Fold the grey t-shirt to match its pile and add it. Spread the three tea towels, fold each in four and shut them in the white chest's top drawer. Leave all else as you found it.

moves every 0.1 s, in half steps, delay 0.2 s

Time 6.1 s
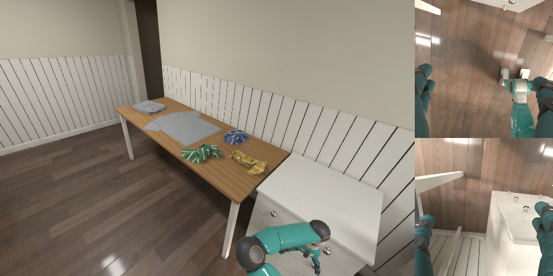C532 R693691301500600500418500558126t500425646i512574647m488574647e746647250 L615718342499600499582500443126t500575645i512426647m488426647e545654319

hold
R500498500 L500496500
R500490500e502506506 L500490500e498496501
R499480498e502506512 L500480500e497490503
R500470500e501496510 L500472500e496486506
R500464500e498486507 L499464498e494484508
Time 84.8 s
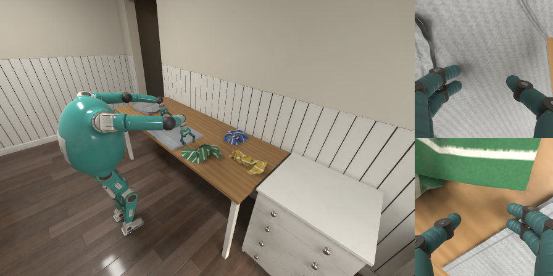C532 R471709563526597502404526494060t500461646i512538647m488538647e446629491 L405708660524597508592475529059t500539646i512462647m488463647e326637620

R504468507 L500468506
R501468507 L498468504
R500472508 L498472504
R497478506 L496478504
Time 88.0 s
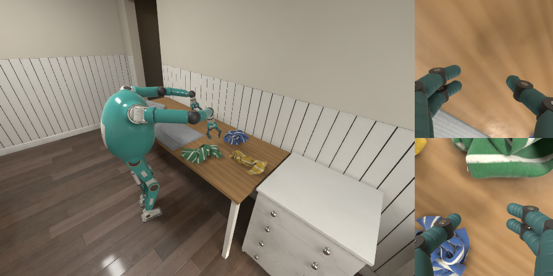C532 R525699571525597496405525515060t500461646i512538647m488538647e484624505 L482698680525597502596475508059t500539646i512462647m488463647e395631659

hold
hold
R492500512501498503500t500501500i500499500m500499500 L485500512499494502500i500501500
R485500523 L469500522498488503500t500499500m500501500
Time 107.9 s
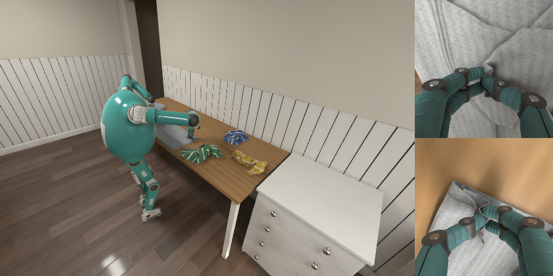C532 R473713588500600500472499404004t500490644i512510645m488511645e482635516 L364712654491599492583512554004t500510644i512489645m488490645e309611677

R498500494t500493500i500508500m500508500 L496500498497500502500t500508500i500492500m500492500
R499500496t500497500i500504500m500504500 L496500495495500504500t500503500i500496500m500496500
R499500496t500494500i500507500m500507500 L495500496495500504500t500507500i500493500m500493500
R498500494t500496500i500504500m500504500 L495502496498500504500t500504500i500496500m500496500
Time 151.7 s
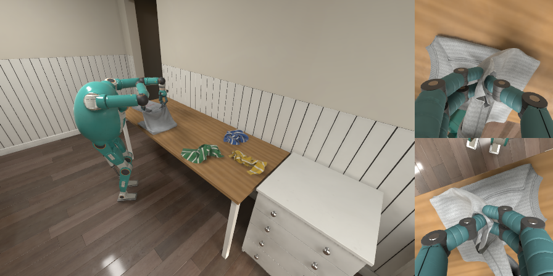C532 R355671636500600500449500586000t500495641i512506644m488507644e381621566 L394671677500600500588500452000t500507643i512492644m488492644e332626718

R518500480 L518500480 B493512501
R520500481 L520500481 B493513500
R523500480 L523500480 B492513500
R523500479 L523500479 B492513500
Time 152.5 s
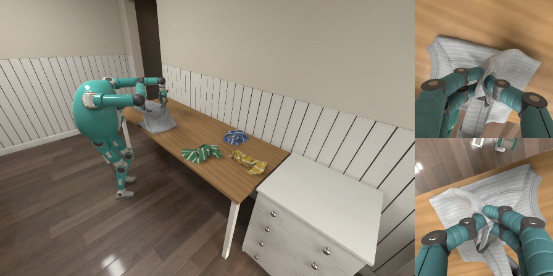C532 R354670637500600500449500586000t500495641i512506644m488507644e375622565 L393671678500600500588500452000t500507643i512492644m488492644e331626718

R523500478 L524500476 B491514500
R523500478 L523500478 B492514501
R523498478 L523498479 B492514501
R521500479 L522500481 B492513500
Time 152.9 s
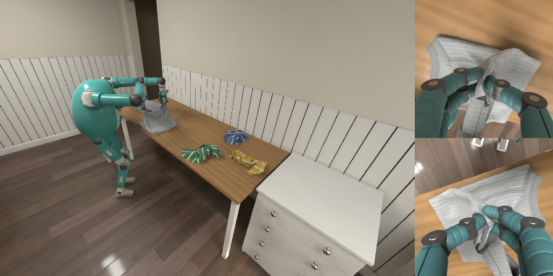C532 R354671637500600500449500586000t500495641i512506644m488507644e369622564 L393671678500600500588500452000t500507643i512492644m488492644e330625717

R520500481 L520502481 B492512500
R518500480 L521500479 B492512500
R518500480 L518500480 B493512500
R517500484 L517500484 B494511500
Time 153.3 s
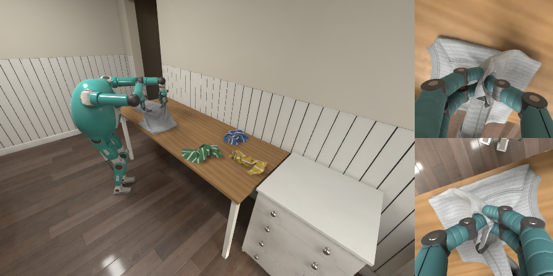C532 R354670637500600500449500586000t500495641i512506644m488507644e366622563 L393671679500600500588500452000t500507643i512492644m488492644e329624716

R517500486 L517500486 B494509500
R515500486 L515500486 B495508500
R513500485 L512500487 B496507500
R512500489 L511500491 B496506500
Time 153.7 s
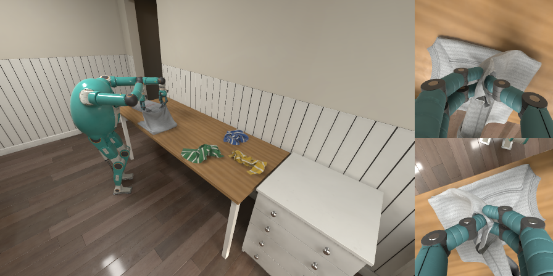C532 R354671638500600500449500586000t500495641i512506644m488507644e362622563 L393671679500600500588500452000t500507643i512492644m488492644e328624714

R509500492 L508500494 B496505500
R506500495 L506498493 B497504500
R503500497 L504498495 B499503500
R503500497 L503502497
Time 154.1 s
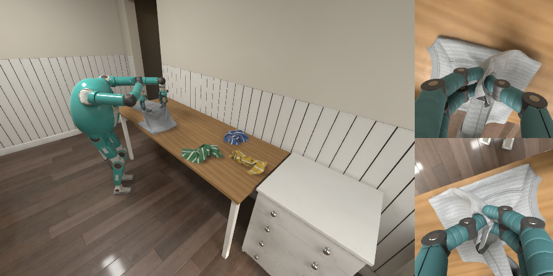C532 R354670637500600500449500586000t500495641i512506644m488507644e359622563 L393671679501600500588500452000t500507643i512492644m488492644e327623713

hold
hold
hold
hold
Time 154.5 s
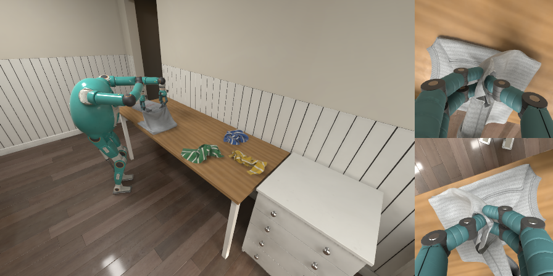C532 R354671638500600500449500586000t500495641i512506644m488507644e359622563 L393671679501600500588500452000t500507643i512492644m488492644e327623713

hold
hold
hold
E502501
E517503
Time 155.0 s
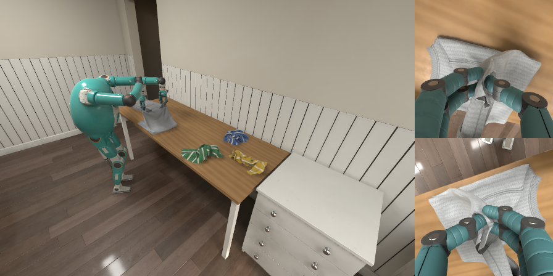C532 R354670638500600500449500586000t500495641i512506644m488507644e359622563 L393671679501600500588500452000t500507643i512492644m488492644e327623713

E543506
E569509
E580511
E569510
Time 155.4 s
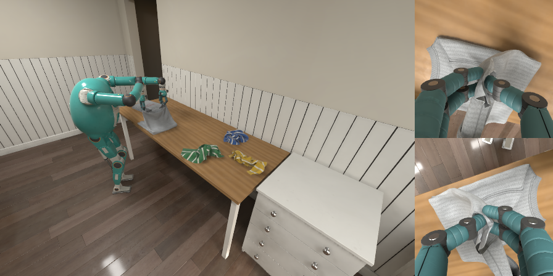C532 R354670638500600500449500586000t500495641i512506644m488507644e359622563 L393671679501600500588500452000t500507643i512492644m488492644e327623713

hold
hold
hold
hold
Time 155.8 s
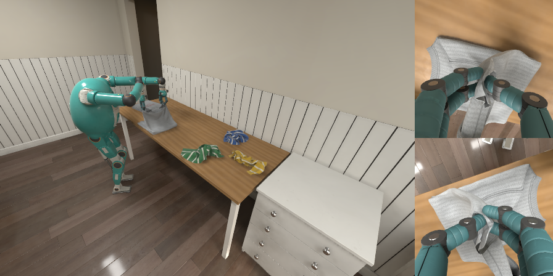C532 R354670638500600500449500586000t500495641i512506644m488507644e359622563 L393671679501600500588500452000t500507643i512492644m488492644e327623713

hold
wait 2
R493506505497496498500 L493506505498504499500
R487514513495494496500 L486514512497506495500
R480522520492492494500 L479522517493508492500
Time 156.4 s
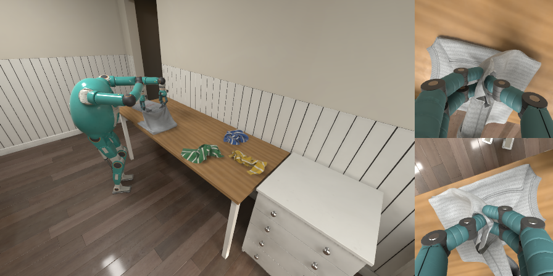C532 R354670638500600500449500586000t500495641i512506644m488507644e359622563 L393671679501600500588500452000t500507643i512492644m488492644e327623713

R477526523491488493500 L474526520492512491500
R475532526491486493500 L473530522492514491500
R475536526490486490500 L473532522490514490500
R474536523490486490500 L471536520490514490500
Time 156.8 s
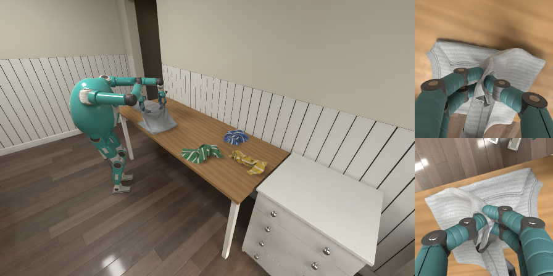C532 R350676642505600494442508581000t500495641i512506644m488507644e359624572 L388676682506600495583492445000t500507643i512492644m488492644e321629726

R474536523487484490500e495494552 L471538520491516488500
R477540523485482490500e493482561 L474540520491518485500
R479540524482480491500e489490565 L475540519491520483500
R478542521482480491500e486506566 L475544519489522481500
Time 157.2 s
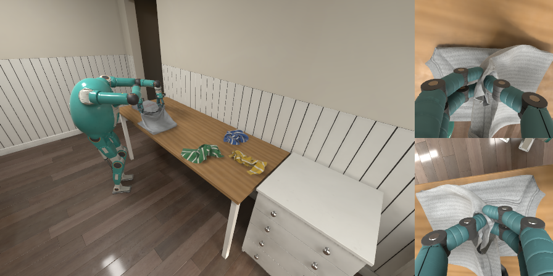C532 R345683646513598488436517574000t500495641i512506644m488507644e358625580 L383683686513599488577483438000t500507643i512492644m488492644e314634735

R480542520480478490500e482510565 L478542518490522480500
R481544518480478490500e479502565 L479544517490522480500
R481546518482478491500e475494567 L479546514490522480500
R485546516479480491500e472502565 L480548512490520480500
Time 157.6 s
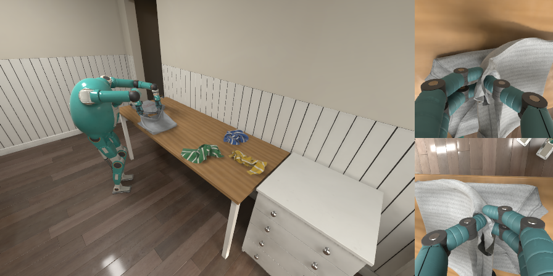C532 R341692650523595477427532560000t500496641i512506644m488507644e355624595 L378692690523595478563468429000t500507643i512492644m488492644e303641745

R486546514477482490500e469516562 L483548512490518477500
R489542511479484491500 L487544510493516477500
R491538508482486494500 L489538507495514481500
R493530505487488494500e476512534 L493528505494510485500
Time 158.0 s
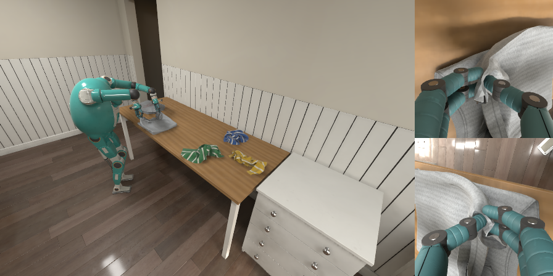C532 R337703654535587465422548540000t500496641i512506644m488507644e347627612 L374703692535587466543453423000t500507643i512492644m488492644e288650752

R495522503491492495500e481502528 L495522503496508489500
R498512503496496499500e489498514 L496512502
hold
hold
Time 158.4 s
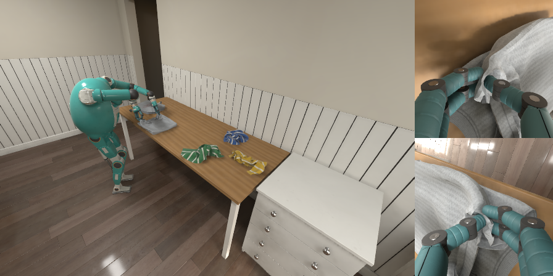C532 R336708655541582460421554530000t500496641i512506644m488507644e344628617 L372708693541582461532446422000t500507643i512492644m488492644e284653753

R500500500500500500500 L500502500500500500500
hold
hold
hold
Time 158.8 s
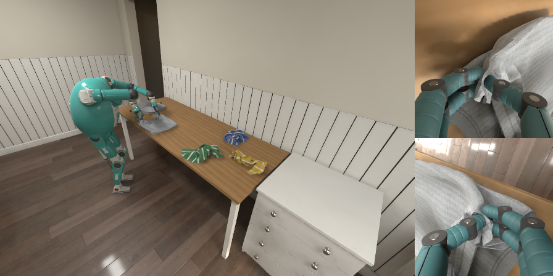C532 R336709655541582460421554529000t500496641i512506644m488507644e343628618 L372709693541582460532446422000t500507643i512492644m488492644e283653753

R498500499
R497500500502500501500t500518490i500485493m500483492 L499500502502500501500t500479488i500517492m500517492
R496500502t500512494i500490495m500488495 L498500503t500485492i500512495m500512495
R498500503503500502500t500498501i500501500m500500499 L498498503503500502500t500499499i500501499m500501499
R495500503502500504500t500488504i500509502m500507502 L498498503502500504500t500509503i500493502m500493502
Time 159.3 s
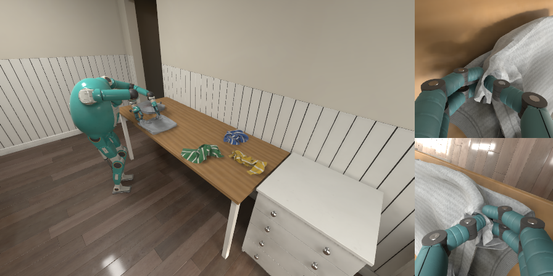C532 R336709655541582460421554529000t500496641i512506644m488508645e343628618 L372709693541582461532447422000t500507643i512492644m488492645e283653753

R496498502502500504500t500487504i500509502m500508502 L496498505502500504500t500510503i500492502m500492502
R495498503503500502500t500484503i500513502m500511502 L495500506503500502500t500514502i500488502m500488501
R495500503503500502500t500493501i500506501m500505501 L496500505503500502500t500506501i500494501m500494501
R495500503503500502500t500493500i500507500m500507500 L498500506503500502500t500507500i500493500m500493500
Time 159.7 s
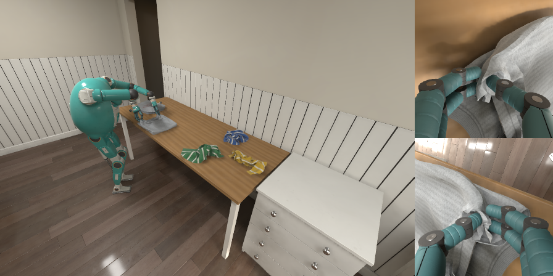C532 R334709656539584462419551530012t500485645i512514646m488514646e344628617 L371709694539584462533449421013t500515645i512486646m488486647e284652754

R496500502503500502500t500497500i500503500m500504500 L498500506502500504500t500503500i500496500m500496500
R496498502503500502500t500494500i500507500m500507500 L496498505502500504500t500506500i500494500m500494500
R495498503503500505500t500497500i500504500m500504500 L498498503503500502500t500503500i500497500m500497500
R495500503t500493500i500507500m500507500 L498498503503500502500t500506500i500493500m500494500
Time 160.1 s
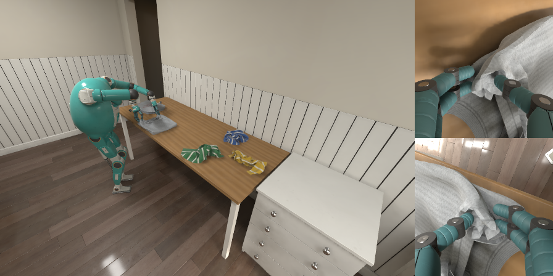C532 R333709656538585464419549531026t500477646i512521647m488521647e344628616 L371709695537585464534451420027t500523646i512479647m488479647e284651754

R496500502503500502500t500497500i500503500m500503500 L496500505503500502500t500503500i500497500m500497500
R496500502503500502500t500494500i500506500m500507500 L496500505503500502500t500506500i500494500m500493500
R498498503t500497500i500503500m500503500 L498500503503500502500t500503500i500497500m500497500
R498500503502500501500t500495500i500505500m500505500 L499500502t500505500i500495500m500495500
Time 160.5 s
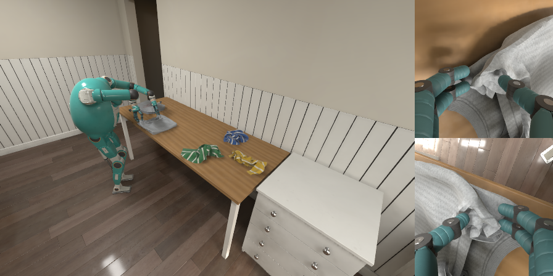C532 R332709657535587466417546533039t500471646i512527647m488527647e345628615 L370709697535587466535454418039t500529646i512473647m488473647e285650754

R498500503502500501500 L499500502500502503500
L499500502
hold
hold
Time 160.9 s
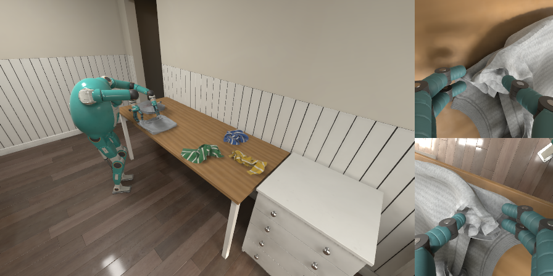C532 R332709657534588467417545533048t500467646i512532647m488532647e345628615 L369709697534588467535455418048t500533646i512468647m488468647e285650754

hold
R495498503503500502500 L495498506503498502500
R487498510505500504500 L490498513505498504500
R483496515505500507500 L485494519506500505500
R481492518507500508500 L484492520507500508500
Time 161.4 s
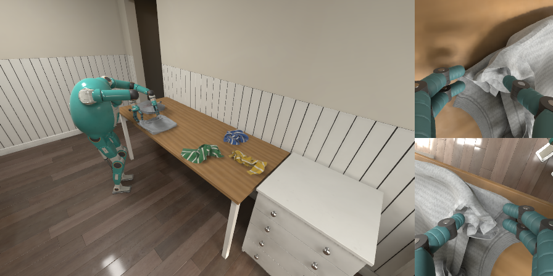C532 R330708658533589469416543534050t500466646i512533647m488533647e345628615 L368708699533589469537458417049t500534646i512467647m488467647e285649754

R484490518511500509500 L485488519508498509500
R487488513511502509500 L488488516510496510500
R491484508511506509500 L493484512509494512500
R494480508511508509500 L495480509509492512500
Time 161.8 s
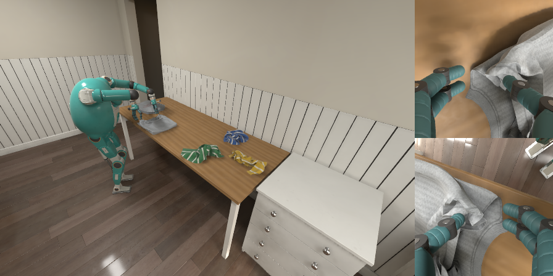C532 R327706662527593474414535537050t500466646i512533647m488533647e346628614 L365706703527593475540465415049t500534646i512467647m488467647e285646756

R494476508513510510500 L497476508509490512500
R495474506513510510500 L497472508509490515500
R496470505511510509500 L498468506509490515500
R499466504511510509500 L499466504507490513500
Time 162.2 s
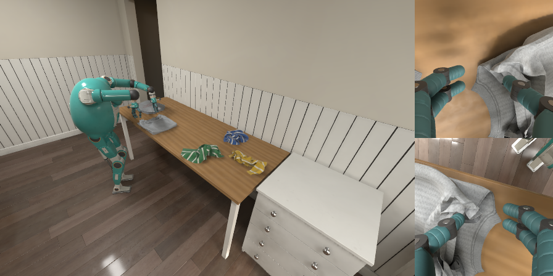C532 R325701664519596481415525546050t500466646i512533647m488533647e348627610 L364701705520596482549475417050t500534646i512467647m488467647e289642755

R499466504512510507500 L499468504507492511500
R500468503511508506500 L500468503505492509500
R502474501506506505500 L502474501504494508500
R502480501505504504500 L502480501503496505500
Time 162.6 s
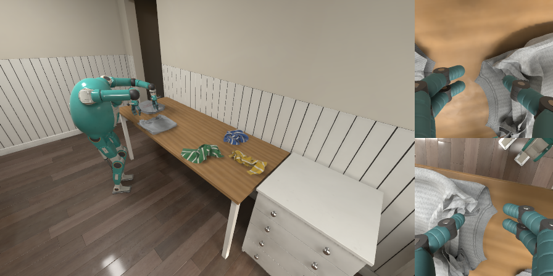C532 R325694665512599489417516553050t500466646i512533647m488533647e351625605 L364694706513599489556483419050t500534646i512467647m488467647e293637753

L500490500503498502500
R500496500
L500500500
hold
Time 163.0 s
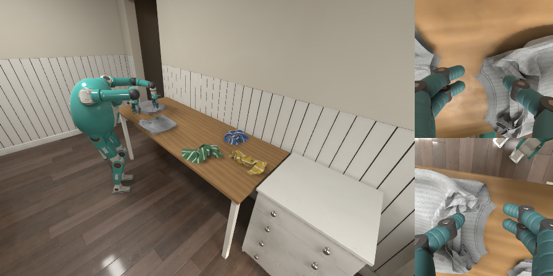C532 R325691665510599490418514555050t500466646i512533647m488533647e352624603 L364691706510599491558486420050t500534646i512467647m488467647e295636752

hold
hold
hold
L500498500
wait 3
R508500496503500502500t500499500i500502500m500502500 L505500491502500504500t500501500i500498500m500498500
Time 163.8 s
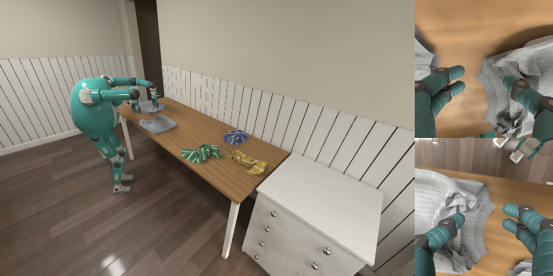C532 R325691665510599490418514555050t500466646i512533647m488533647e352624603 L364691706510599491558486420050t500534646i512467647m488467647e295636752

R517500491509500505500t500496500i500504500m500504500 L510500480504500508500t500504500i500496500m500496500
R527502485512498507500 L516502470506502512500
R532502482514498508500i500503500m500503500 L518502464506502515500i500497500m500497500
R533502480517498508500t500497500i500504500m500504500 L521502460508502516500t500504500i500496500m500496500
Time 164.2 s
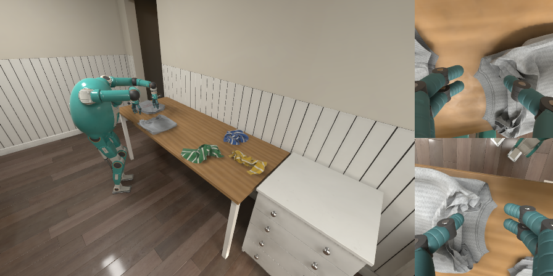C532 R328691664507600496417508555055t500463646i512535647m488535647e354625597 L366691703505600493558492419055t500537646i512465647m488465647e300636748

R535502479517498508500t500496500i500504500 L521502460508502519500i500496500m500496500
R535504479517498508500t500495500i500505500m500505500 L521504460508502519500t500505500i500495500m500495500
R536506480517500508500 L521506463508502516500
R533506480518500509500t500496500i500505500m500505500 L521506463508502516500t500505500i500496500m500496500
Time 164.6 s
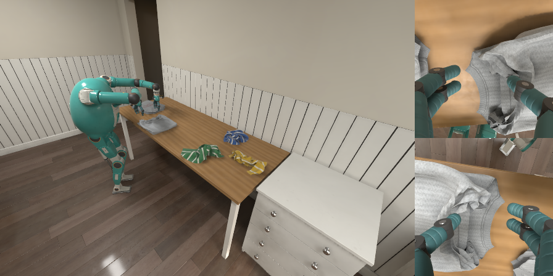C532 R334692660502600507416498555062t500460646i512539647m488539647e357627587 L369692696493600498558502418062t500540646i512461647m488461647e309636740

R532506482518498509500t500496500 L520506465509502517500i500496500m500496500
R532506482518498509500t500495500i500505500m500505500 L520508465509502517500t500505500i500495500m500495500
R530508481517498511500 L519510466508502519500i500496500
R530508481515498510500t500495500i500505500m500505500 L519510466506502518500t500505500i500495500m500495500
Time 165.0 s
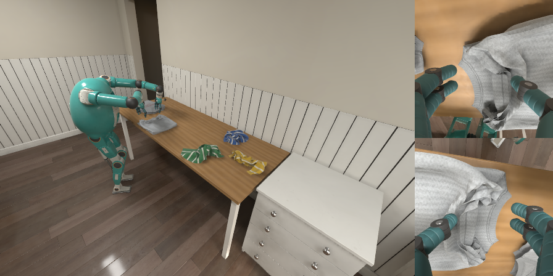C532 R342693656494597521417483552073t500454646i512544647m488544647e358632569 L374693687479598505555517418073t500546646i512456647m488456647e322635722

R530510481517498508500t500496500i500504500e494512449 L518510468508502516500i500496500m500496500
R531512484513498506500m500503500 L518512471507502511500t500503500
R529516482508500503500 L519516469505500507500
R531520484 L518522471
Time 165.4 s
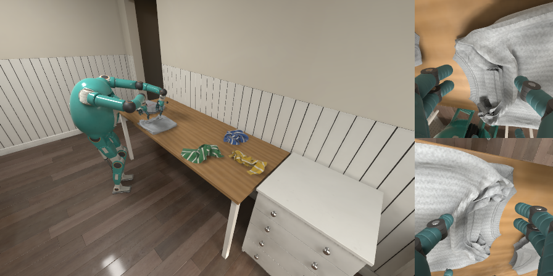C532 R349695652488594532417472549082t500450646i512549647m488549647e357635558 L378695680467594511551527418082t500550646i512451647m488451647e329634704

R529528482 L518528471i500499500
R523534487 L513532480
R512534491 L507534488
R504532498500500500500 L504534495
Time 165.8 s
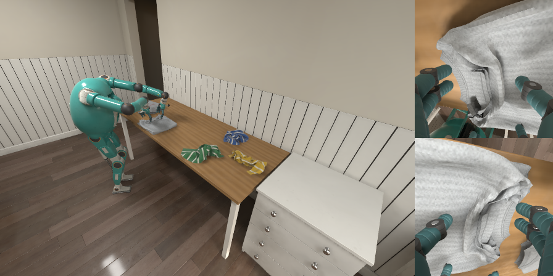C532 R355701649487593534417471549083t500449646i512549647m488549647e356638555 L381701674466593512551529419083t500551646i512450647m488451647e330636689

R500530500 L503532500
R500526500 L502526501
R500520500 L500520500
hold
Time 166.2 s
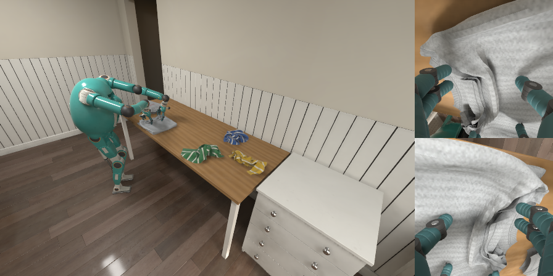C532 R356707649487593534418471549083t500449646i512549647m488549647e355641555 L382707674466593512551529419083t500551646i512450647m488451647e330638683

R500504500 L500504500
hold
hold
hold
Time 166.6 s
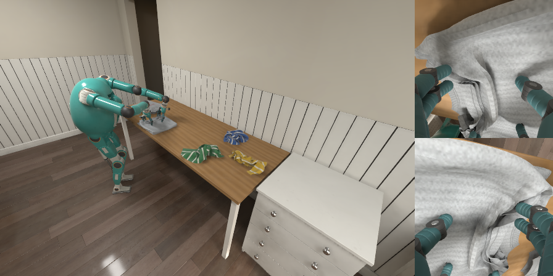C532 R356709649487593534417471549083t500449646i512549647m488549647e355643555 L382709674466593512551529419083t500551646i512450647m488451647e330639680

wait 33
R492500504 L495500506
R484500510 L489500514
R478502515 L484500523
R474500517 L480500525
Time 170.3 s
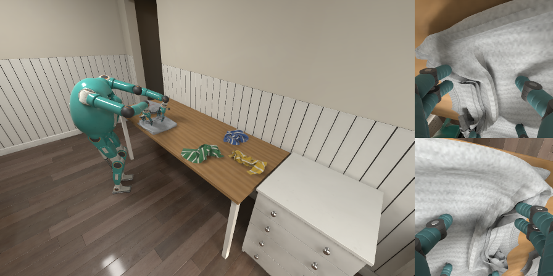C532 R354709649487593534417471549083t500449646i512549647m488549647e355643556 L381709675466593512551529419083t500551646i512450647m488451647e330640687

R470500519 L478500528
R468500521 L475500531
R468502521 L475500531
R468502521 L476502530
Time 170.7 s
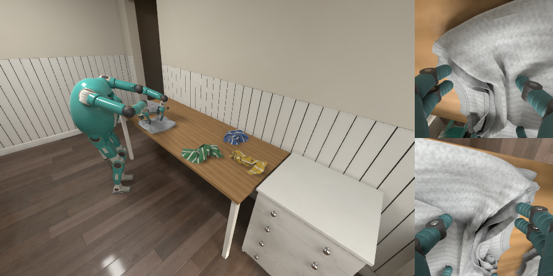C532 R348709653487593534417471549083t500449646i512549647m488549647e355644559 L376709681466593512551529419083t500551646i512450647m488451647e327641702

R468500518 L479502530
R468500518 L479500530
R471500518 L479500530
R471500518 L479500530500502500500
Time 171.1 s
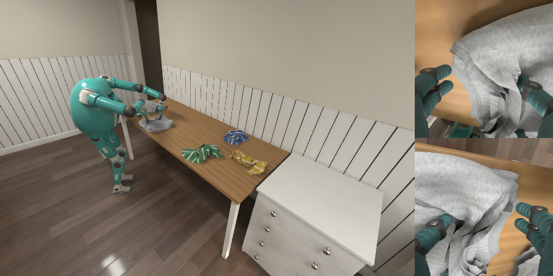C532 R342709657487593533417471549083t500449646i512549647m488549647e355645562 L372709687466593512551529419083t500551646i512450647m488451647e325642711

R471500518 L481500528
R474500517 L483500528
R472500516 L483500528
R472500516 L481500528
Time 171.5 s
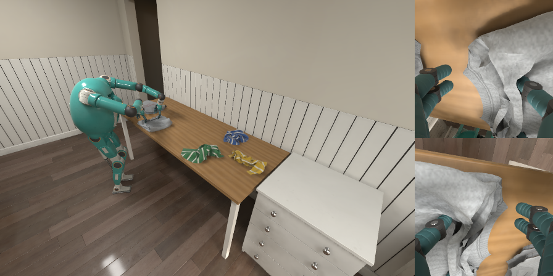C532 R335709661487593533417471549084t500449646i512549647m488549647e355646567 L367709693466593512550529418083t500551646i512450647m488451647e322642719

R472502516 L482502526
R473502515t500501499 L485502526
R473500515 L485500526
R474500513 L485498526
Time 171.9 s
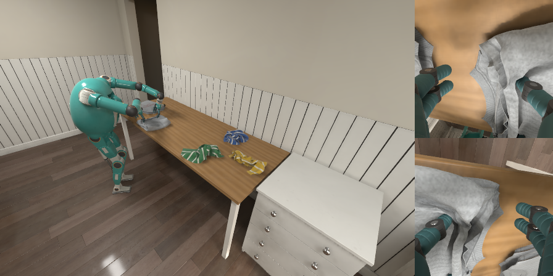C532 R329709664487593534418471549084t500449646i512549647m488549647e355648571 L363709699466593512550528419084t500551646i512450647m488451647e318642726

R474500513 L485500526
R474500513 L485502526
R474500513 L486500524
R474500513t500501501 L486498524
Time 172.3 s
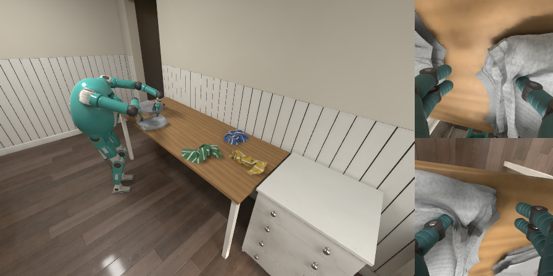C532 R323709668487593534417471548084t500449645i512549647m488549647e354649576 L360709705466593512550528418084t500551646i512450647m488451647e314641732

R474494513 L486494524
R474488513 L486490524t500499499
R480480510 L491482521
R483474505e504482511 L496474515
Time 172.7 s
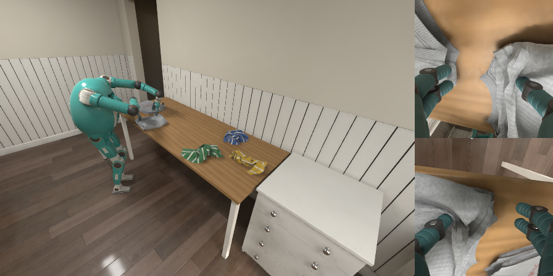C532 R318708670487593533417471548084t500449645i512549647m488549647e354650580 L357708710466593512550528418084t500551646i512450647m488451647e311641736

R491470498 L503468510
R495470496500498500500 L505468504e503472502
R498472493 L506472502t500501501e506472502
R499472494 L506474502
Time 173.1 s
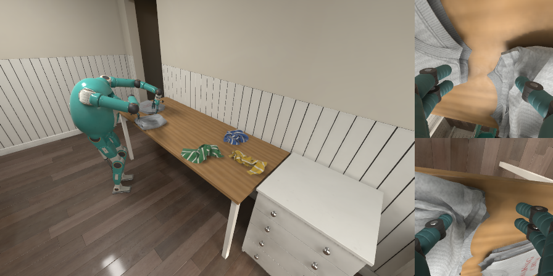C532 R315703671487593533417471548083t500449646i512549647m488549647e354647582 L356703713466593512550528418083t500550645i512450647m488451647e310638739

R501478496t500499500 L506478499
R502484497 L506480499e504482498
R501492496 Le502486497
hold
